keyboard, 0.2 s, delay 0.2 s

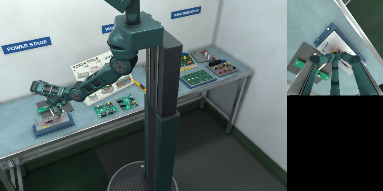R -546 1048 1147, 0 100 -1, -73 -1 -68, 3, tips 0 -9 152, 9 5 153, -9 5 153. Base. Camera 1145, 0 62 78, 100 1 0

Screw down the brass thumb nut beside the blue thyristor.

> a1 r2 s1 q18 z2
